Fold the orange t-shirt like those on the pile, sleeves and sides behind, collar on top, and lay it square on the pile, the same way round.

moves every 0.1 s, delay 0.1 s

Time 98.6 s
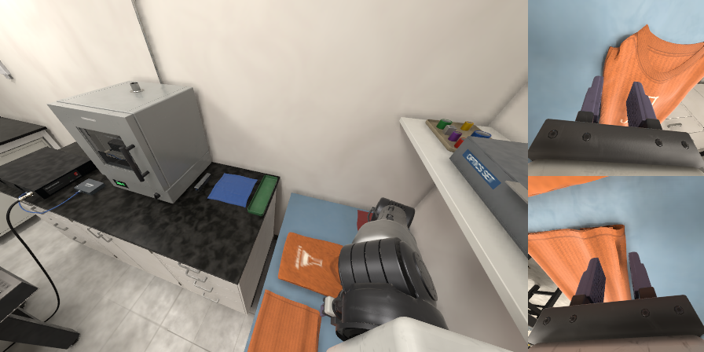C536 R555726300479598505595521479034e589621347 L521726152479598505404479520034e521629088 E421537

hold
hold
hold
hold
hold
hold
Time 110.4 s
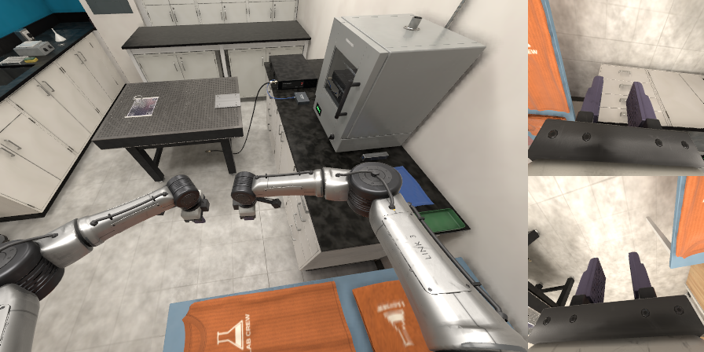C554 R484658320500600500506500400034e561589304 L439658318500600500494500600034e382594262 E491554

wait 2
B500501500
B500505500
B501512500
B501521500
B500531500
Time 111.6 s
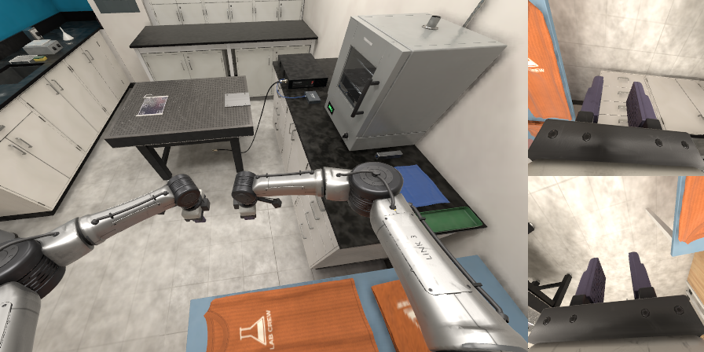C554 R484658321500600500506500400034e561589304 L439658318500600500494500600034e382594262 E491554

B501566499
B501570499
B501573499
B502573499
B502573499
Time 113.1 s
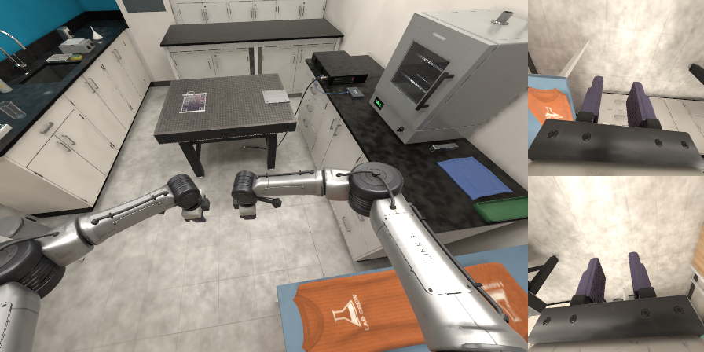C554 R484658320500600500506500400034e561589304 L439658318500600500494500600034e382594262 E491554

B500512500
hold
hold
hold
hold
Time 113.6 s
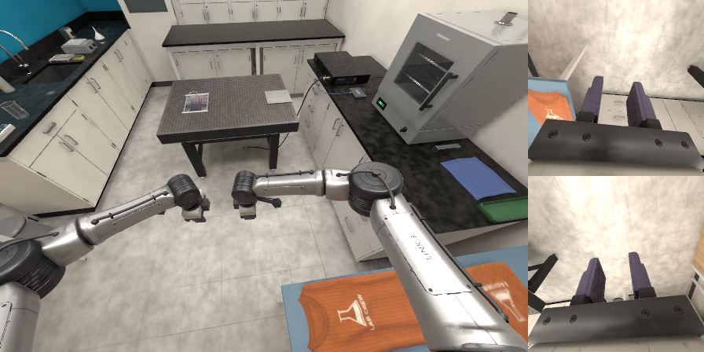C554 R484658320500600500506500400034e561589304 L439658318500600500494500600034e382594262 E491554

hold
hold
hold
hold
R500503500 L500503500
R500507500e500507500 L500507500e500507500
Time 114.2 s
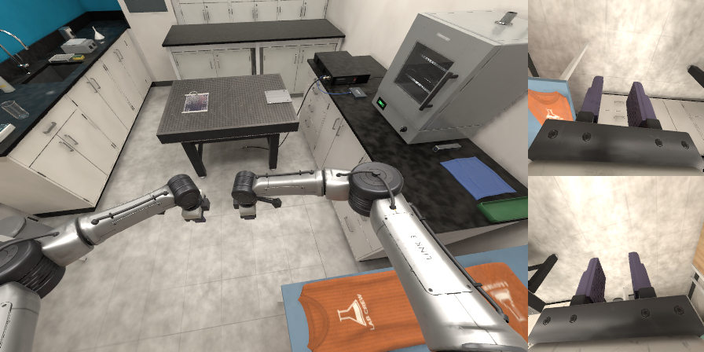C554 R484658321500600500506500400034e561589304 L439658318500600500494500600034e382594262 E491554

R500513500e500513500 L500513500e500513500
R500517500e500518500 L500517500e500518500
R500520500e500520500 L500520500e500520500
R500524500e500523500 L500524500e500523500
R500527499e500525500 L500526500e501524500
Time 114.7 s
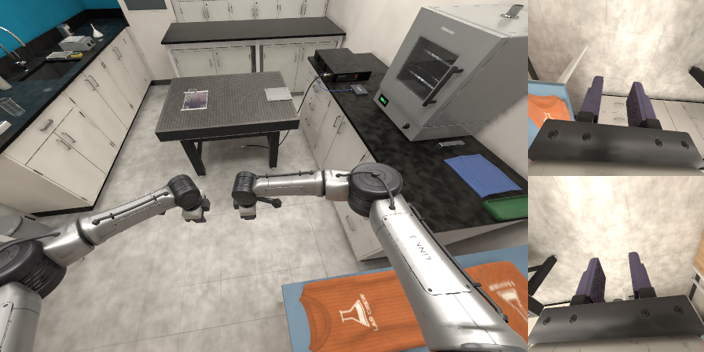C554 R484659321500600500506500400034e561589304 L439659318500600500494500600034e382594262 E491554

R500525500e500524500 L500525500e501524500
R500522500e500522500 L500523500e500522500
R500522500e500522500 L500523500e500522500
R500521500e500522500 L500521500e500521500
R500522500e500522500 L500521500e500522500
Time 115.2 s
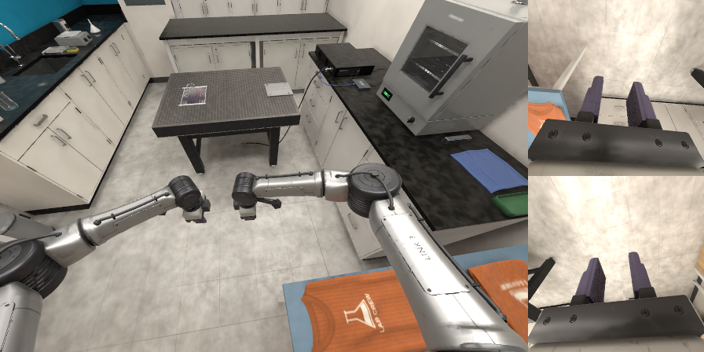C554 R484660320500600500506500400034e560590304 L439660318500600500494500600034e383594262 E491554

R500522500e500522500 L500521500e500522500
R500521500e500521500 L500521500e500522500
R500521500e500521500 L500522500e500521500
R500521500e500521500 L500521500e500521500
R500521500e500521500 L500520500e500521500
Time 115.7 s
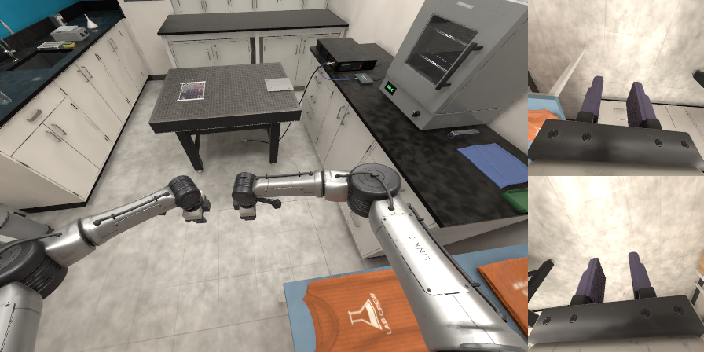C554 R484660321500600500506500400034e560590304 L439660318500600500494500600034e383594262 E491554

R500521500e500521500 L500521500e500521500
R500521500e500521500 L500521500e500521500
R500521500e500521500 L500521500e500521500
R500520500e500520500 L500520500e500520500
R500520500e500520500 L500521500e500520500
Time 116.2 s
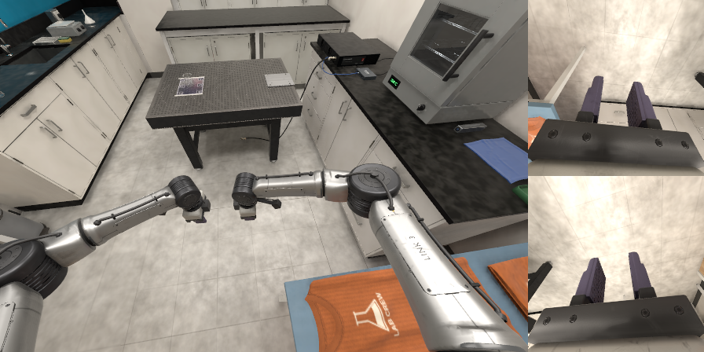C554 R484660320500600500506500400034e560590304 L439660318500600500494500600034e383594262 E491554

R500521500e500521500 L500521500e500521500
R500521500e500521500 L500520500e500521500
R500519500e500520500 L500519500e499520500
R500520500e500521500 L500520500e500521500
R500522500e500522500 L500522500e500522500
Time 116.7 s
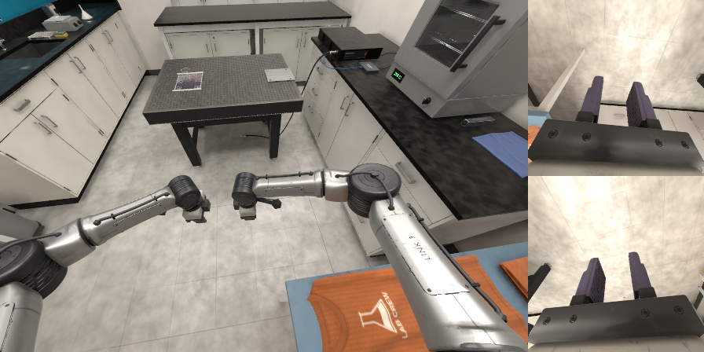C554 R484659321500600500506500400034e561590304 L439660318500600500494500600034e383594262 E491554

R500522500e500521500 L500522500e500521500
R500520500e500520500 L500520500e500521500
R500517500e501518500 L500517500e499519500
R500513500e501516501 L500513500e499516500
R500509500e501511501 L500509500e499512499
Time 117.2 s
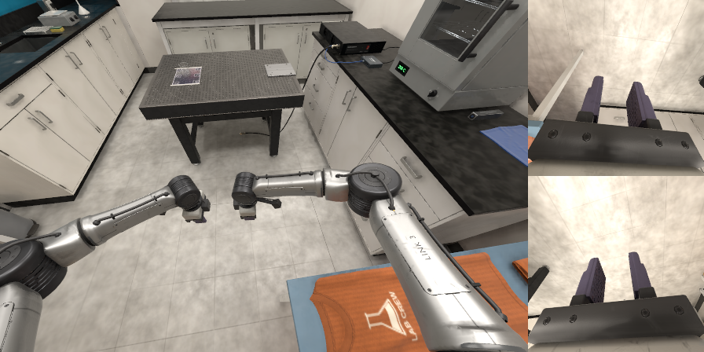C554 R484658320500600500506500400034e561589304 L439658318500600500494500600034e382594262 E491554

Le500505500
hold
hold
hold
hold
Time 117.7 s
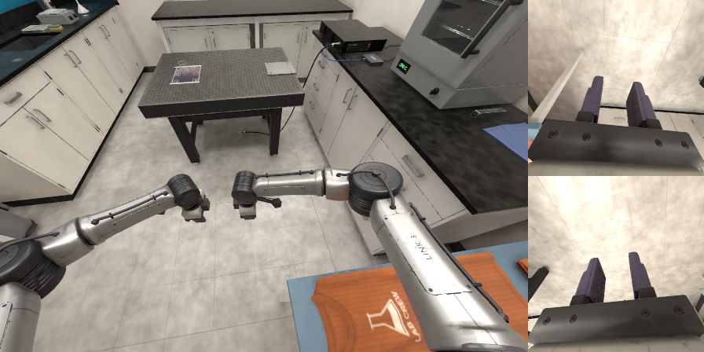C554 R484658320500600500506500400034e561589304 L439658318500600500494500600034e382594262 E491554

hold
B500500497
B500500491
B500500483
B500500476
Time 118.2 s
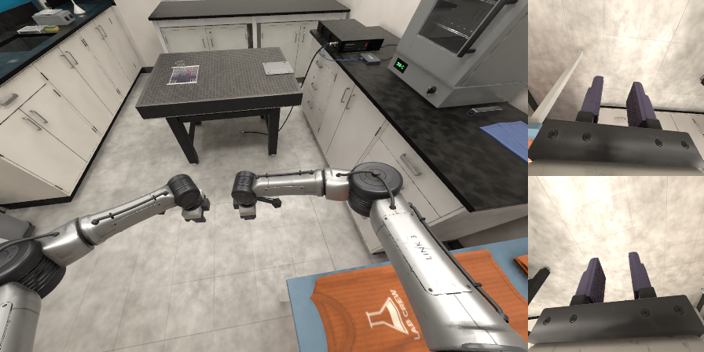C554 R484658320500600500506500400034e561589304 L439658318500600500494500600034e382594262 E491554

B500500469
B500500462
B500500455
B500500449
B500500443
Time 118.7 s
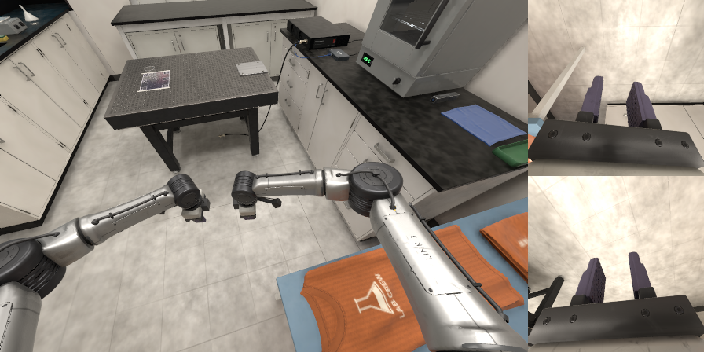C554 R484658320500600500506500400034e561589304 L439658318500600500494500600034e382594262 E491554

B500500438
B500500432
B500500428
B500500424
B500500421
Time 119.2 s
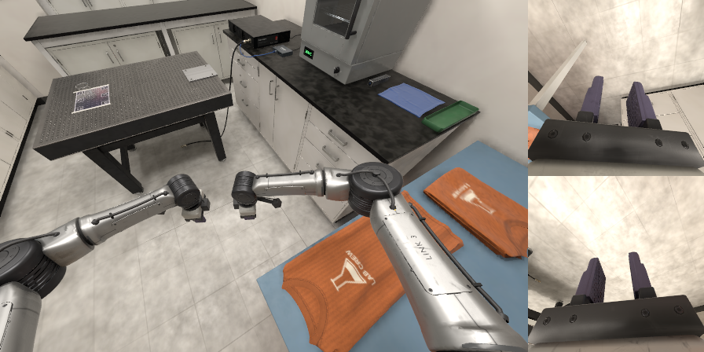C554 R484658321500600500506500400034e561589304 L439658318500600500494500600034e382594262 E491554

B500500418
B500500416
B500500414
B500500413
B500500412
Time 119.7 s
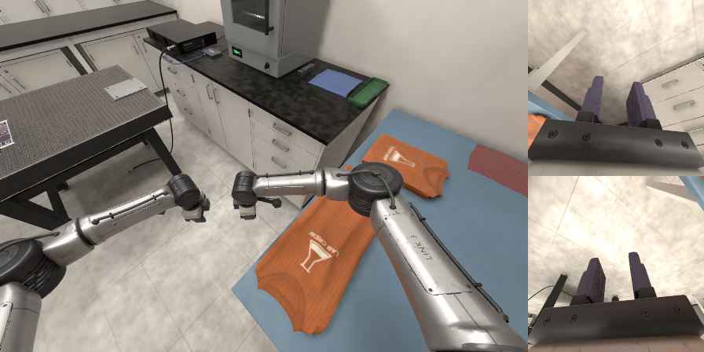C554 R484658321500600500506500400034e561589304 L439658318500600500494500600034e382594262 E491554

B500500413
B500500414
B500500416
B500500418
B500500421
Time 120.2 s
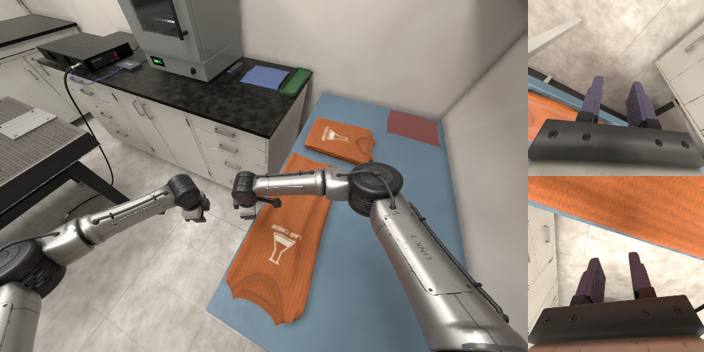C554 R484658321500600500506500400034e561589304 L439658318500600500494500600034e382594262 E491554

B500500424
B500500428
B500500433
B500500438
B500500443
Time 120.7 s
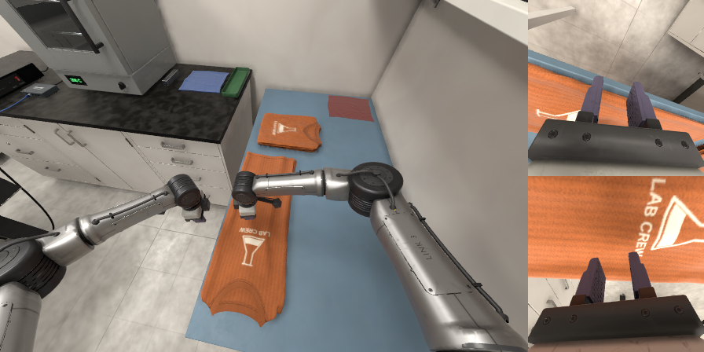C554 R484658320500600500506500400034e561589304 L439658318500600500494500600034e382594262 E491554

B500500449
B500500455
B500500462
B500500469
B500500476
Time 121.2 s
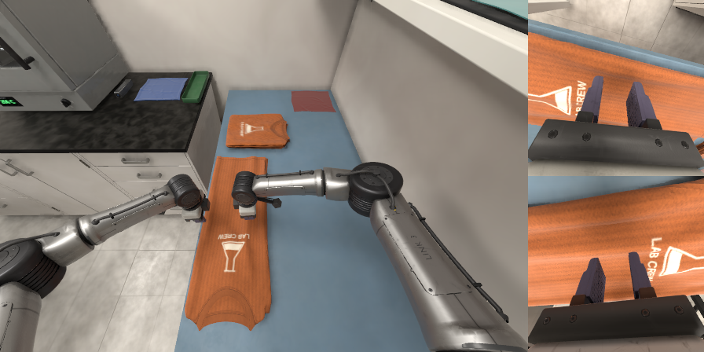C554 R484658320500600500506500400034e561589304 L439658318500600500494500600034e382594262 E491554

B500500483
B500500490
hold
hold
hold
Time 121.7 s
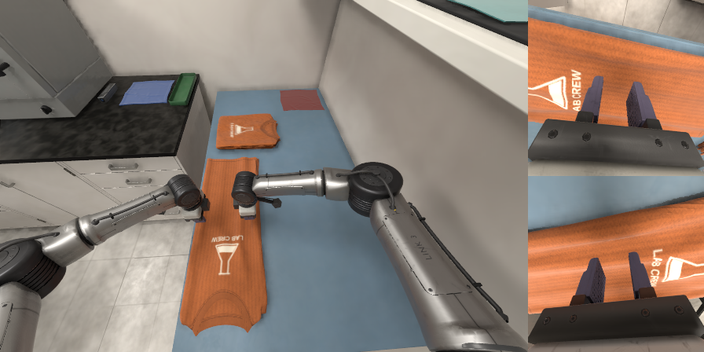C554 R484658320500600500506500400034e561589304 L439658318500600500494500600034e382594262 E491554

hold
hold
R500503501500500500540 L500503501500500500540
R500505501500500500540 L500505501500500500540
R500508501500500500540 L500508502500500500540
R500509502500500500540 L500509502500500500540
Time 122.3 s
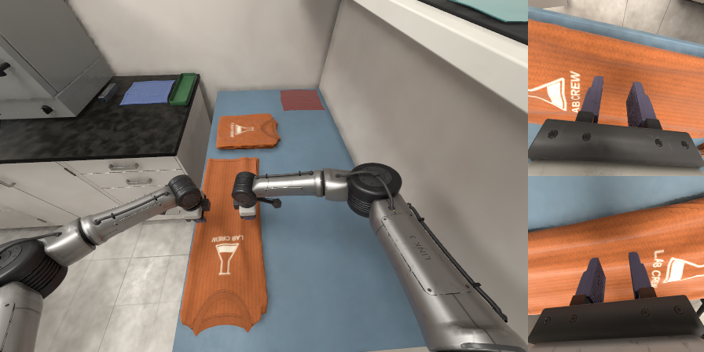C554 R484660321500600500506500400034e560590304 L439660318500600500494500600039e383595262 E491554

R500511502500500500540 L500511502500500500536
R500512503500500500534 L500512503
R500513503 L500513503
R500512503 L501512503
R500512502 L501512503
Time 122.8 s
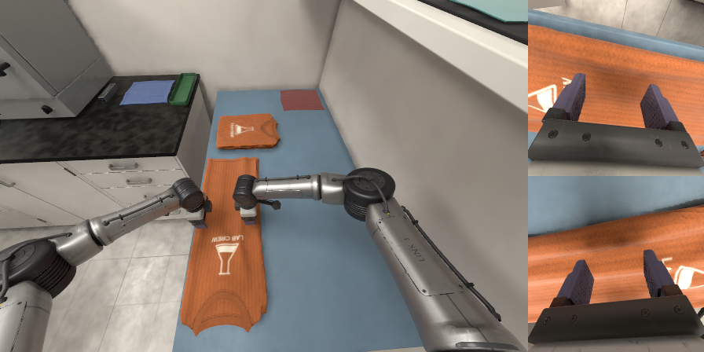C554 R484666322500600499506499400075e559594303 L439666320500600500494500600075e385598263 E491554

R500512503 L500512503
R500511503 L500511502
R500510502 L500510502
R500509502 L500508502
R500507502 L500507502
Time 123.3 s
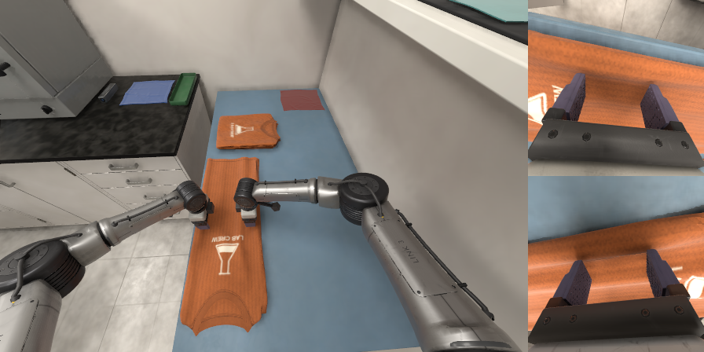C554 R484672323500600499506499400075e558597302 L439672321500600500494500600075e387601263 E491554

hold
R500501500
L500500500
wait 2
R500502500 L500501500
R500504500 L500502500
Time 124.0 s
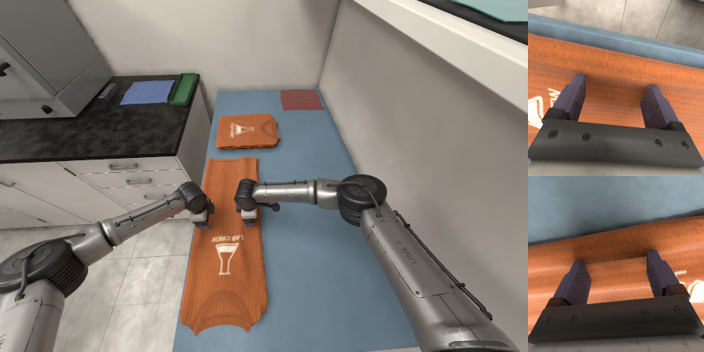C554 R484673324500600500505500400075e557598302 L439673321500600500494500600075e387601263 E491554

R500506500 L500503500
R500506500 L500503500
R500506500 L500503500
R500506500 L500503500
R500506500 L500503500
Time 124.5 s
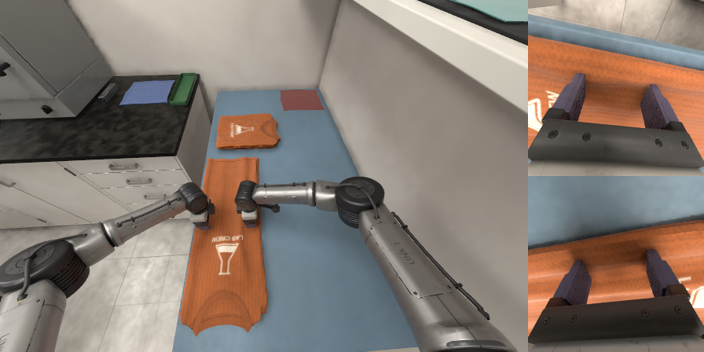C554 R484676324500600500506500400075e557600301 L439674321500600500494500600075e388602263 E491554

R500506500 L500503500
R500506499
R500507499
R500508499 L500502499
hold
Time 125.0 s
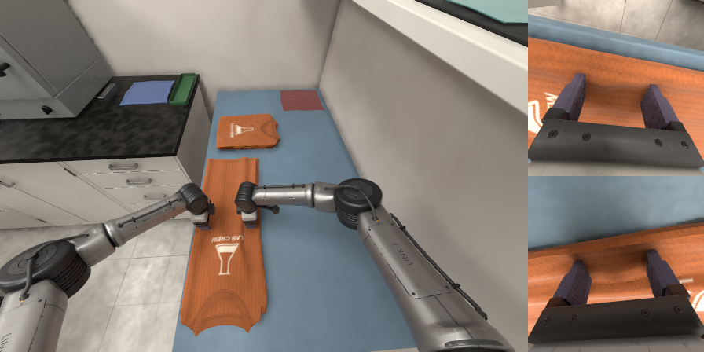C554 R484677324500600500506500400075e556601301 L439675321500600500494500600075e388603263 E491554

R501506499500500500500 L499502499
L499502499
R501505499 L500503499
hold
L500501499
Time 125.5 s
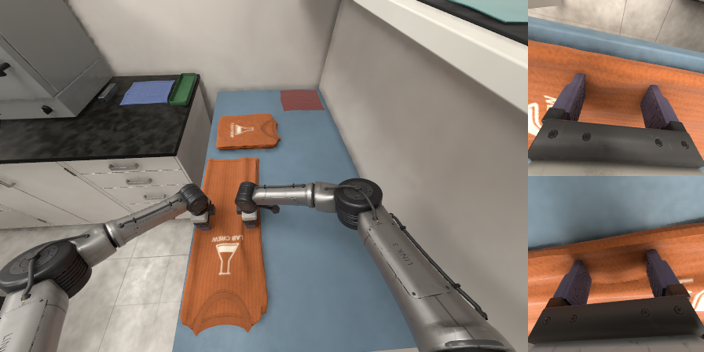C554 R484677324500600500506500400075e556601301 L439676321500600500494500600075e388603263 E491554

L500501499
L500502499
hold
hold
L500501499
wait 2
R501506499 L500502500
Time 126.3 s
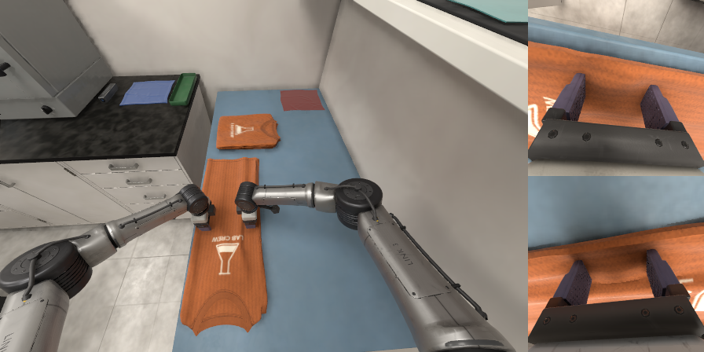C554 R484677324500600500506500400075e556601301 L439677321500600500494500600075e388603263 E491554

hold
L500502499
L500503499
hold
R501505499
hold
R501506499 L500503499
R501506499500500500495 L500503499500500500495
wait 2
L500504499
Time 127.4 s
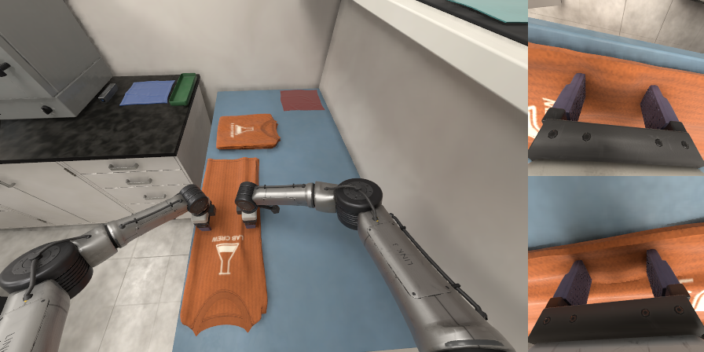C554 R484677324500600500506500400075e556601301 L439677321500600500494500600073e389604263 E491554

R501505498
hold
R501506498 L500503498
hold
hold
L500504499
hold
L500504498
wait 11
L500503498
hold
L500504498
hold
hold
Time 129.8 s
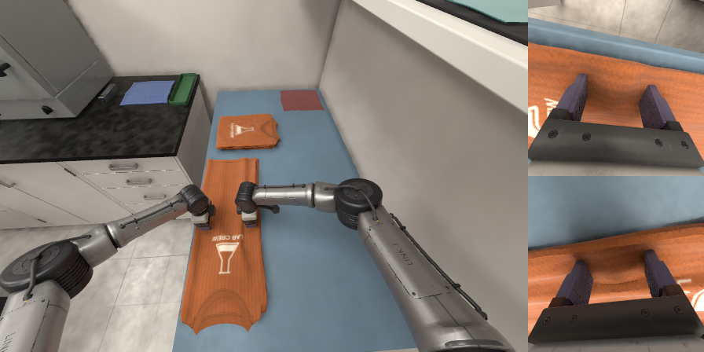C554 R484677324500600500506500400070e556601301 L439677322500600500494500600070e389604263 E491554

R501507498
hold
R501506498 L500505498
hold
L500504498
hold
hold
R501505498
hold
R501506498
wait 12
R501507498500500500494 L500504498500500500495
R501506498
hold
hold
hold
hold
hold
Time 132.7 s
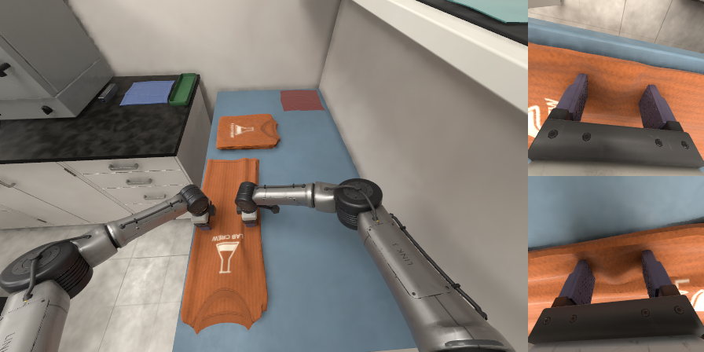C554 R484677324499600500506500400065e556601301 L439677322500600500494500600068e389604263 E491554

L500505498500500500497
hold
L500504498
R501507497500500499495 L500504498500500500497
L500504498500500500497
